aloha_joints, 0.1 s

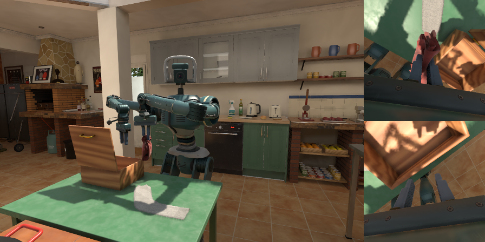R joints 121 71 -120 139 -84 83 -100, 297 -254 202, 0 0 -100, -25 -97 0, 43. L joints 94 16 -79 105 97 -100 124, 369 -1 266, -1 0 -100, 55 -84 0, 11. Torso joints 419. Base. Camera 1189 751 498, -83 -54 -13, -54 84 -1
[1.635, 0.274, -1.382, 1.836, 1.692, -1.752, 2.159, 0.10, 2.120, 1.239, -2.095, 2.434, -1.460, 1.441, -1.746, 0.39, 0.419, 0.000, 0.000, 0.000]

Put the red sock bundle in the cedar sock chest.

[1.637, 0.264, -1.384, 1.828, 1.692, -1.755, 2.166, 0.05, 2.120, 1.252, -2.098, 2.434, -1.463, 1.443, -1.757, 0.39, 0.419, 0.000, -0.008, -0.029]
